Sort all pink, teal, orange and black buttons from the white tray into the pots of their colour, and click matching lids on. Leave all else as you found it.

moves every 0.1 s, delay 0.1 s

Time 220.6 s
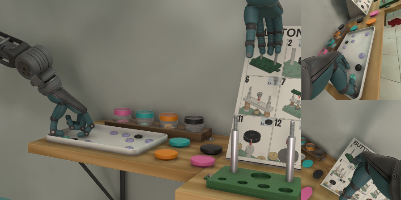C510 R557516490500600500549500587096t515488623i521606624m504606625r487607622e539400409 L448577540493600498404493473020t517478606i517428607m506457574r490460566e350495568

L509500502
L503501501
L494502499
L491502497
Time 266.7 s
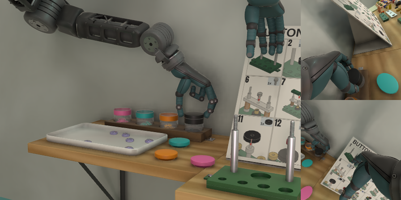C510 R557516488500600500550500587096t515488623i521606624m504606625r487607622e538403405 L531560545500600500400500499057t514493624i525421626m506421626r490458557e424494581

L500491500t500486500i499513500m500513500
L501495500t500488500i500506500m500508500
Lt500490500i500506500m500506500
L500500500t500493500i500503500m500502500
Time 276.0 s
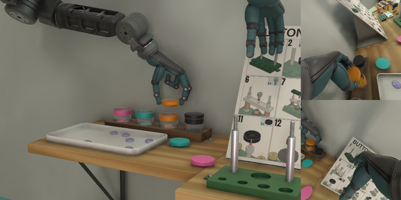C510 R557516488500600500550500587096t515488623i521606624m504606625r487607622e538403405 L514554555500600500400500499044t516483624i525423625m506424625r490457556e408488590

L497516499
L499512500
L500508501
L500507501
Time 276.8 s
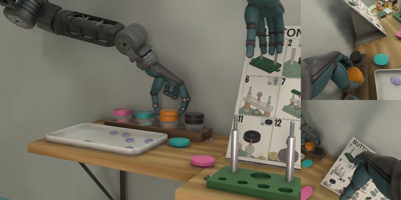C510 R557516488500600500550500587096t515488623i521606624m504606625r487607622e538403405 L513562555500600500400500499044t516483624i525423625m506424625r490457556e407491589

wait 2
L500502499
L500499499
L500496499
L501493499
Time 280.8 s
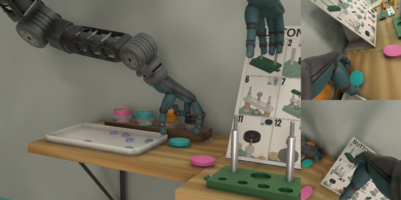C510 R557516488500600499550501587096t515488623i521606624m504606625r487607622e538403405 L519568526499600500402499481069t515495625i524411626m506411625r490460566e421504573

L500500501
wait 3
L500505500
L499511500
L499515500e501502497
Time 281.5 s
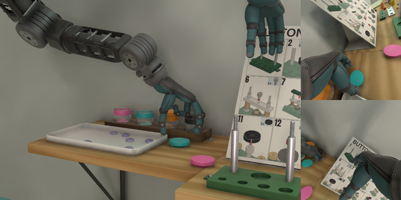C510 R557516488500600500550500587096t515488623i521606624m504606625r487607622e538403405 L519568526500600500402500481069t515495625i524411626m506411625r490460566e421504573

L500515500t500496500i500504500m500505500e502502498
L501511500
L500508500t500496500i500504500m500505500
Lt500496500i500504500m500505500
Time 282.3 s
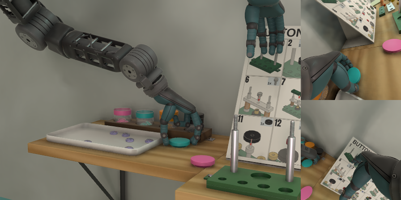C510 R557516488500600500550500587096t515488623i521606624m504606625r487607622e538403405 L519575526500600500402500481055t515488625i524418626m506419625r490460566e421506572

Lt499496500i500505500m500505500
Lt499501500i500505500m500501500
L499502500i500506500
Lt501492499i499504499m500504499
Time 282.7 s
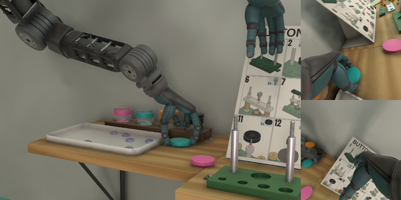C510 R557516488500600500550500587096t515488623i521606624m504606625r487607622e538403405 L519575526500600500402500481049t515487625i524422626m506423626r490460566e421506572

L499501500t502474495i499510498m500511497r500500498
L499496500t504460489i498518496m499518494r500500497
L499489500t504458486i498522495m499520493
L500480500t504458485i498524494m499522492r500500497
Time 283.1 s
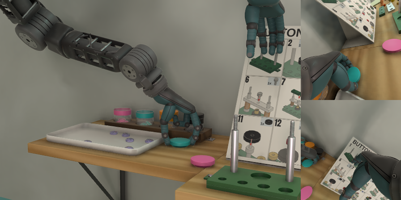C510 R557516488500600500550500587096t515488623i521606624m504606625r487607622e538403405 L519574526500600500402500481045t515484624i524423625m506424625r490459564e421506572

L501474500r500500497
L501471500t504459486i497524494
L501473500m501520493r500500497
L500483500
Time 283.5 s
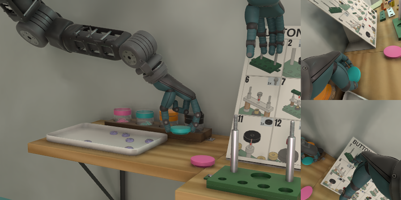C510 R557516488500600500550500587096t515488623i521606624m504606625r487607622e538403405 L519565526500600500402500481043t515483624i525423625m505426624r490459561e421503574

Le502495503
Lt503458485r500499498
hold
L500499500
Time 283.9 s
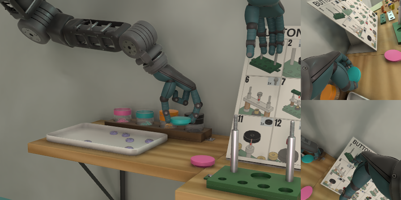C510 R557516488500600500550500587096t515488623i521606624m504606625r487607622e538403405 L519560526500600500402500481043t516483624i525423625m506426625r490459558e421501576

L498494503r500499498
L495488509500501500500
L489486521500503500500
L483486531500504500500
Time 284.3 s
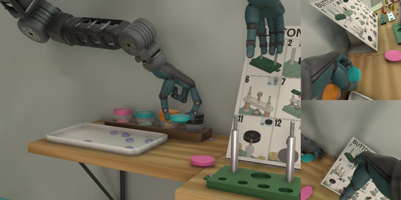C510 R557516488500600500550500587096t515488623i521606624m504606625r487607622e538403405 L518558528500600500402500482043t515483624i525423625m506426625r490458556e420500577

L478488539500505500500
L476491541500506500500e465478526
L475495543500506500500e464476524
L475497543500506500500
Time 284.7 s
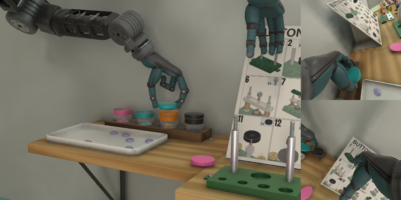C510 R557516488500600500550500587096t515488623i521606624m504606625r487607622e538403405 L510553542500600500401500489043t515483624i525423625m506426625r490458556e408494587

L476500541500506501500
L479501537500505501500
L484504529500503500500
L489505519
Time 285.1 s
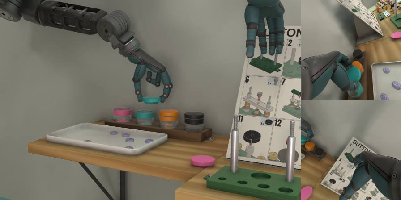C510 R557516488500600500550500587096t515488623i521606624m504606625r487607622e538403405 L500553559499600501400499497043t515483624i525423625m506426625r490458556e394485594

L495504508
L499501503
hold
hold
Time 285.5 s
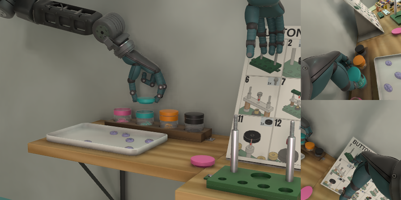C510 R557516488500600500550500587096t515488623i521606624m504606625r487607622e538403405 L497554564500600500400500498043t515483624i525423625m506426625r490458556e390484594

hold
L498508500
L497515500
L497516500
L499511500
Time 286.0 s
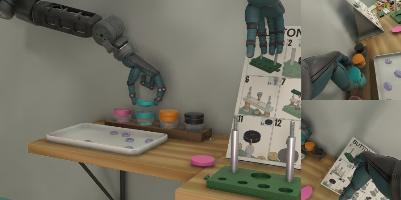C510 R557516488500600500550500587096t515488623i521606624m504606625r487607622e538403405 L497557564500600501400500498043t515483624i525423625m506426625r490458556e390485594

L500508501500501500500
L500507500
L500507500
L500507500
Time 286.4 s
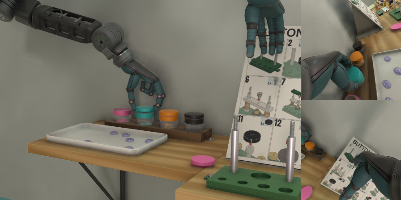C510 R557516488500600500550500587096t515488623i521606624m504606625r487607622e538403405 L496561564499600500400499499043t515483624i525423625m506426625r490458556e390486593

L499505500
hold
hold
L499503500t501478495i498512498m500510498
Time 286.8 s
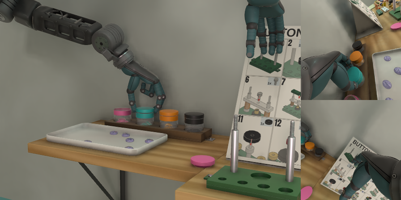C510 R557516488500600500550500587096t515488623i521606624m504606625r487607622e538403405 L497562564500600500400500499043t515483624i525423625m506426624r490458556e390487593

L499501500t501500500i500501500m500501500
L499499500t500502500i500498500m500498500
L498497500t500503500i500496500m500496500
L499492500t500510499i500489500m500489500r500501503
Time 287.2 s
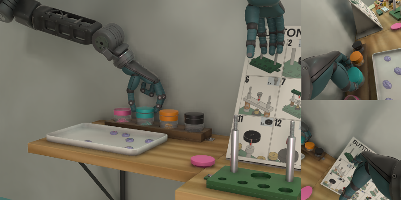C510 R557516488500600500550500587096t515488623i521606624m504606625r487607622e538403405 L497561564500600500400500499047t515486624i525422625m505425625r490458556e390486593

L500487500t500491499i498503500m501502500r500502510e500492504
L502487500t501472495i498515498m500513497r500502507
L502491500t500496501i499504500m501504501r500501507
L501496499t500495501i500508500m500509501
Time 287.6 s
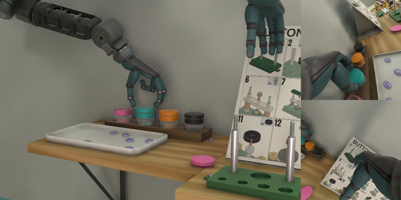C510 R557516488500600500550500587096t515488623i521606624m504606625r487607622e538403405 L497557565500600501400500499040t515479623i523423625m506425624r490460563e390484594

Lt500502501m500502501r500500502
Lt501481495i499511498m500509497r500499498
Lt500497500i500504500m500504500r500499500
L500501500t499500501i500503500r500500501
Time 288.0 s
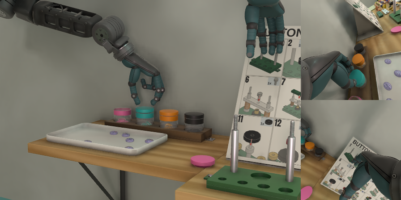C510 R557516488500600500550500587096t515488623i521606624m504606625r487607622e538403405 L497556564499600500400499499029t516474624i523430625m506431625r490460566e390484594

L500502500t499504503i501501501m500502502
L500503500t500499501i500504500m500503500
L500503500t501490497i500505499m500505498r500500499
L500503500t503474490i498513496m500513494r500500497
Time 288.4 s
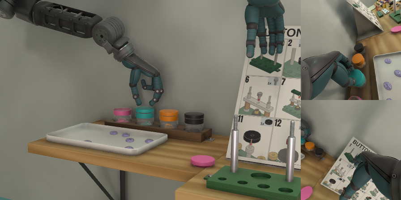C510 R557516488500600500550500587096t515488623i521606624m504606625r487607622e538403405 L497557564500600500400500499020t515470625i524435625m506436625r490460566e390484594

L500503500t500494498i500502499m500502499r500500499
L500505500t501491497i500504499m500504499r500500498
L499507500t498515505i501494502m500493504r500500502
hold
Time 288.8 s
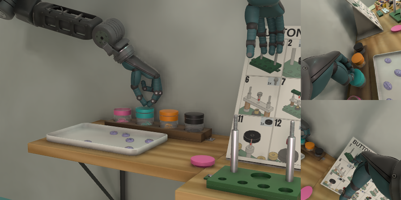C510 R557516488500600500550500587096t515488623i521606624m504606625r487607622e538403405 L497558564500600500400500499000t516456620i523442623m506443623r490460564e390485594

Li501494503
Lt499510503i501494503m500496502
Lt499509502m500496501
L498505499t500509502i501495501
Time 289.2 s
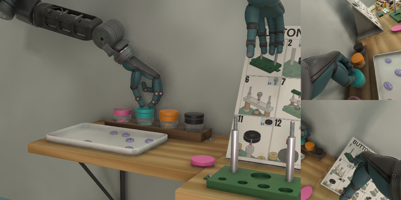C510 R557516488500600500550500587096t515488623i521606624m504606625r487607622e538403405 L497558564500600500400500499010t515464623i523440625m506439625r490460566e390485594

Li501495501
Lt500505501
L498506499i501494501
L497510498m500500501
L496514497
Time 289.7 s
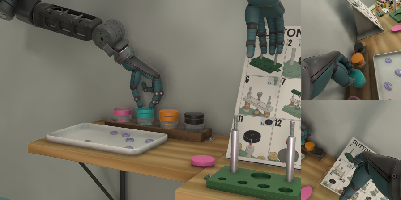C510 R557516489500600500550500587096t515488623i521606624m504606625r487607622e538403405 L497558564500600500400500499016t515469624i524439625m506437625r490460566e390485594

L495518496
L495521496m501500500
L494522496
hold
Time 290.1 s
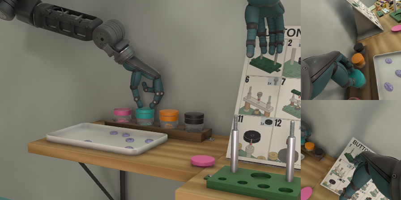C510 R557516489500600500550500587096t515488623i521606624m504606625r487607622e539403405 L498558564501600501400501499018t514471624i524438625m506438625r490460566e391485594

Lt501502502i501494502m500498501
hold
L493520497t502501502
L494511498
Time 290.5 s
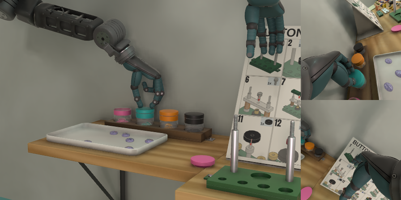C510 R557516489500600500550500587096t515488623i521606624m504606625r487607622e539403405 L498558564500600501400500499017t514470625i524438625m507438625r490460566e391485594

L496502498t502509501i501486501m500491500
L500495492t503525500i501473499m499477499
L506490482t503536498i501463497m499470499
L515489468t500522498i499479498m500481500e519507496
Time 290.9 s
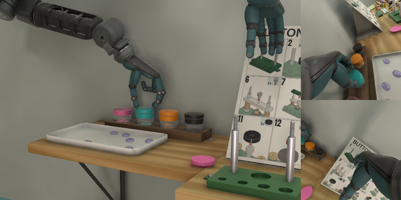C510 R557516488500600500550500587096t515488623i521606624m504606625r487607622e538403405 L497557562499600500400499499049t517484626i525418626m506422625r490460566e391485594

L519494458t498506499i499497500m500494500e528512492
L521499451t498496500i499507501e533517487
L521501449i500507501m500502500e535520483
L522503449e536520480
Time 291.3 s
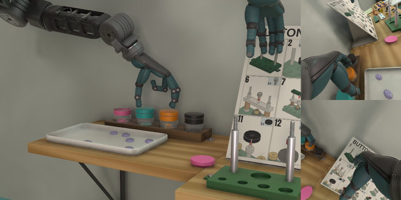C510 R557516488500600499550501587096t515488623i521606624m504606625r487607622e538402405 L504555547499600500400499499074t515498624i524408625m506410625r490460566e401490591

L522504450e536519477
L522505450e536518474
L521505450e535517472
L521506450e535515469
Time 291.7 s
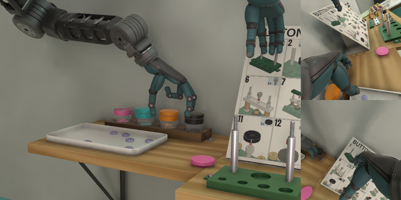C510 R557516488500600499550501587096t515488623i521606624m504606625r487607622e538402405 L514556524499600500400499499070t515496624i524411625m506411625r490460566e416498581

L521507450e533514466
L521509450e532512464
L521510451e530510462
L520513454e527509462
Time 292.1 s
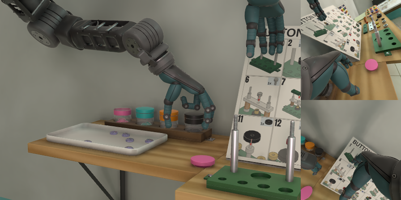C510 R557516488500600499550501587096t515488623i521606624m504606625r487607622e538402405 L523560503499600500400499499070t515496624i524411625m506411625r490460566e430504568

L517516459e522508464
L511518472
L506516485
L502511496
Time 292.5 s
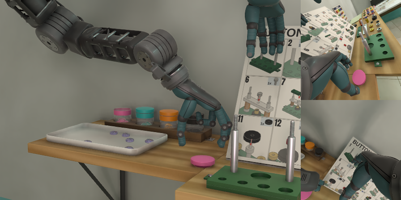C510 R557516488500600499550501587096t515488623i521606624m504606625r487607622e538402405 L529565489499600500400499499070t515496624i524411625m506411625r490460566e440507553

hold
hold
hold
hold
L500506499
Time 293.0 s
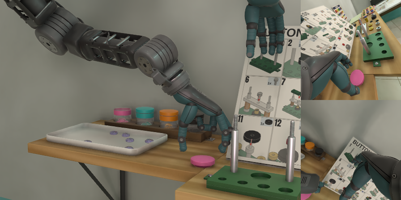C510 R557516488500600500550500587096t515488623i521606624m504606625r487607622e538402405 L529568488500600500400500499070t515496624i524411625m506411625r490460566e440508551

L500511498
L500515498
L500514500t500495500i500505500m500505500
L500511500
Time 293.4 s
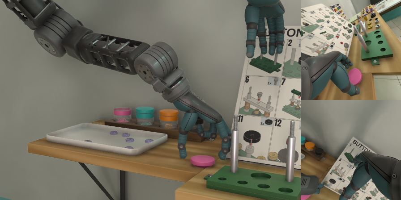C510 R557516488500600500550500587096t515488623i521606624m504606625r487607622e538403405 L529572487499600500400499499070t515496624i524411625m506411625r490460566e439509550

L500508500i500505500m500505500
Lt500496500i500505500m500505500
L500502500t500496500i500505500m500505500
Lt500496500i500505500m500505500
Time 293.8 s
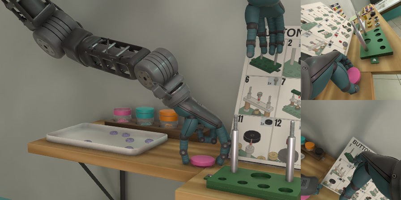C510 R557516488500600500550500587096t515488623i521606624m504606625r487607622e538402405 L530575487500600500400500499059t515491624i524417625m506416625r490460566e439510549

Lt500496500i500505500m500505500
Lt500496500i500505500m500505500
L499502501t500496500i500505500m500505500
Lt500501500i500505500m500505500
Lt500492499m500503499r500500499
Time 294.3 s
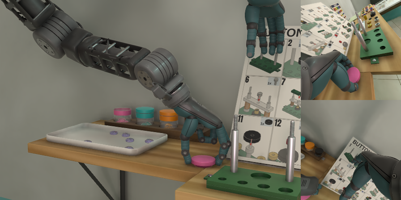C510 R557516488500600500550500587096t515488623i521606624m504606625r487607622e538403405 L530575487500600500400500499049t515486625i524422626m506423625r490460566e439510549

Lt501475495i499511498m500510497r500500497
L498501501t503460488i498518496m500516494
L499496501t504458486i498521494m500519493r500500497
L499490501t504458486i497523494m499522493r500500497
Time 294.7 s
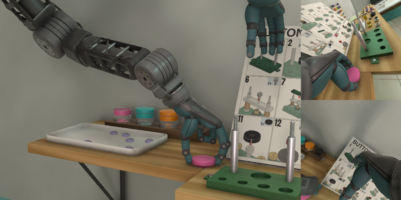C510 R557516488500600500550500587096t515488623i521606624m504606625r487607622e538403405 L530575487500600500400500499045t515483624i524423625m506424625r490460564e439510549

L501480500i497523494r500500497e504493506
L501474500r500500497e505491508
L501471499t504457485r500500497e505492508
L500474500e504494506
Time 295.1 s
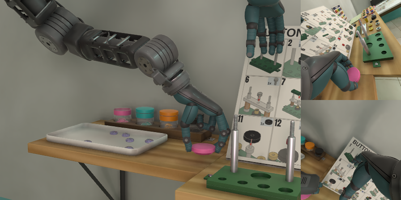C510 R557516488500600500550500587096t515488623i521606624m504606625r487607622e538403405 L530566488500600500400500499044t515484624i524424625m505425625r490460560e440507551

L499483500r500499498
hold
hold
Lr500499499
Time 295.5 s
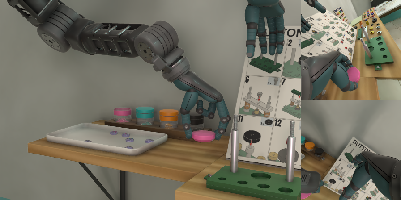C510 R557516488500600500550500587096t515488623i521606624m504606625r487607622e538403405 L529560488500600500400500499044t515484624i524424625m505425625r490459557e441506553

L500499501
L497495506
L492491514r500499499
L485490527
L479490538e476494535
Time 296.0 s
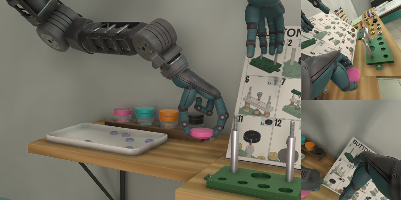C510 R557516488500600500550500587096t515488623i521606624m504606625r487607622e538403405 L528559490500600500400500499044t515484624i524424625m505425625r490458556e439506556

L475492546e470492540
L473493549e466490540
L472496549e462490537
L472496548e461487534
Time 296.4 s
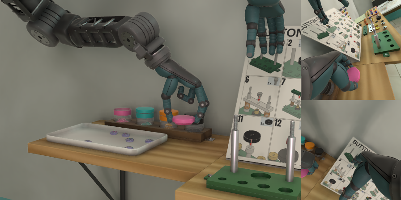C510 R557516488500600500550500587096t515488623i521606624m504606625r487607622e538403405 L518555508500600500400500499044t515484624i524424625m505425625r490457556e427503571

L473497548e460485531
L473497549e459483528
L473498549e458482525
L472498549e458480523
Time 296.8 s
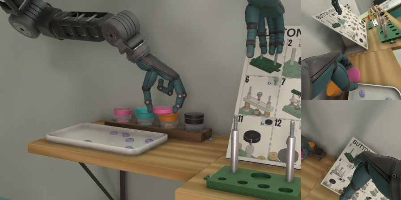C510 R557516488500600500550500587096t515488623i521606624m504606625r487607622e538403405 L507554528500600500400500499044t515484624i524424625m505425625r490457556e411497584

L472499548e458478520
L473499549
L473499548
L473500549
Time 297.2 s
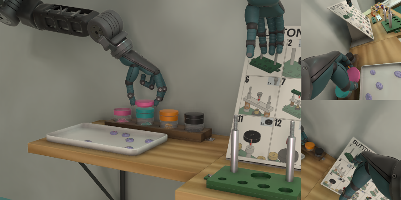C510 R557516488500600500550500587096t515488623i521606624m504606625r487607622e538403405 L495553548500600500400500499044t515484624i524424625m505425625r490457556e393488592

L473500547
L475501544
L481502534
L487503524
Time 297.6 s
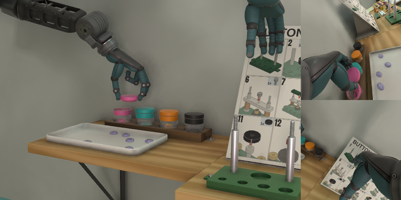C510 R557516488500600500550500587096t515488623i521606624m504606625r487607622e538403405 L484553567500600500400500499044t515484624i524424625m505425625r490457556e377479595

L494502512
hold
Lt503457485m501521493
hold
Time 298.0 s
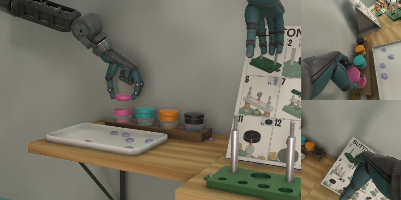C510 R557516488500600500550500587096t515488623i521606624m504606625r487607622e538403405 L481554574500600500400500499044t515484624i524424625m505425625r490457556e373476595

hold
L498508499
L497516498e502503499
L497517498
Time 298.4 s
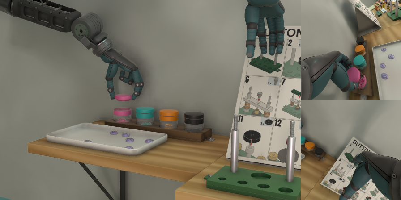C510 R557516488500600500550500587096t515488623i521606624m504606625r487607622e538403405 L481555573500600500400500499044t514484624i524424625m506425625r490457556e373477595

L500512500
L500509501
L500507500
L499507500
